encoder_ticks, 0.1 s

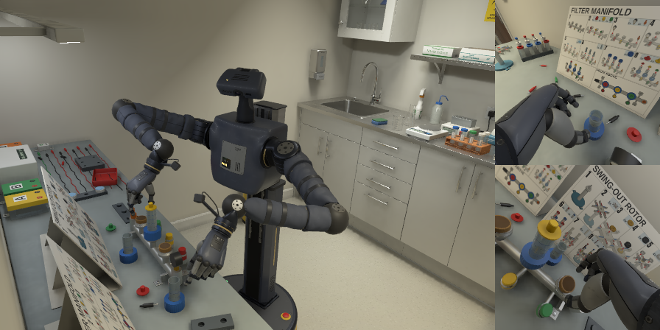R joints 113 32 -108 120 -114 78 -82, 504 -83 130, 2 0 -100, 99 -11 2, 32, tips 15 14 125, 15 79 125, 6 43 75, -10 40 66, -21 39 60. L joints 61 60 -56 109 43 -69 98, 622 279 113, 35 -42 -84, -77 -64 0, 32, tips 15 -15 124, 15 -79 126, 7 -43 74, -10 -40 66, -21 -39 59. Torso joints 636. Base. Camera 1217 929 793, -73 -57 -38, -63 78 4
3335,2411,816,3413,747,2941,1117,32,15,14,125,15,79,125,6,43,75,-10,40,66,-21,39,60,2739,2728,1408,3291,2536,1259,3163,32,15,-15,124,15,-79,126,7,-43,74,-10,-40,66,-21,-39,59,636,0,0,2048

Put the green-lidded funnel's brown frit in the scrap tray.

3310,2408,800,3413,713,2931,1132,29,15,17,125,15,76,125,6,43,74,-10,40,67,-21,39,59,2739,2728,1408,3291,2536,1259,3162,32,15,-15,124,15,-79,126,7,-43,74,-10,-40,66,-21,-39,59,636,0,0,2048
